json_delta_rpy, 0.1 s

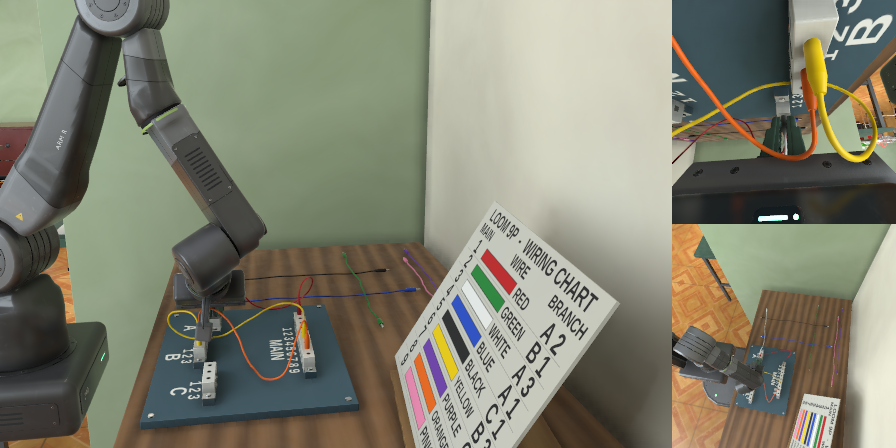R 373 35 58, 1 75 -66, -100 1 0, 7. Base. Camera 428 -1018 479, 15 96 -25, 99 -16 -1

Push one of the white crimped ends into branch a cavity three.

{"arm": {"position": {"x": -0.1, "y": 0.3, "z": 1.9}, "grip": 0.17}}
